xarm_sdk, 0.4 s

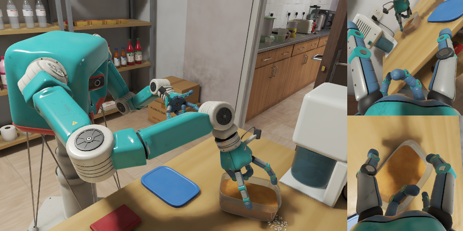R 623 -451 61, 48 -16 -86, -30 -95 1, 126, tips 0 -73 123, 61 0 123, 0 71 123, 17 0 79. L 487 -112 95, 51 -83 -23, -85 -53 -1, 122, tips 0 84 118, 98 0 107, 0 -51 123, 17 0 79. Camera 395 -970 504, 4 90 -43, 100 -2 4
right.set_servo_cartesian([623.5, -450.7, 60.8, 179.6, -30.6, -17.4])
right.set_gripper_position(850)
right.move_thumb(0.0, -72.7, 123.1)
right.move_index(61.2, 0.0, 123.2)
right.move_middle(0.0, 71.3, 123.4)
right.move_ring(17.2, 0.0, 79.0)
left.set_servo_cartesian([486.8, -111.9, 94.8, -176.4, -76.7, -61.8])
left.set_gripper_position(821)
left.move_thumb(0.0, 84.0, 117.6)
left.move_index(97.5, 0.0, 107.2)
left.move_middle(0.0, -51.2, 122.9)
left.move_ring(17.3, 0.0, 79.4)

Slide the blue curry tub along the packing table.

right.set_servo_cartesian([623.1, -449.9, 50.2, 179.6, -30.5, -16.9])
right.move_thumb(0.0, -68.7, 123.1)
right.move_index(60.8, 0.0, 123.3)
right.move_middle(0.0, 69.3, 122.3)
right.move_ring(17.1, 0.0, 79.7)
left.set_servo_cartesian([486.8, -112.0, 94.9, -176.4, -76.7, -61.8])
left.set_gripper_position(817)
left.move_index(100.3, 0.0, 103.5)
left.move_middle(0.0, -51.1, 122.8)
left.move_ring(17.3, 0.0, 79.1)
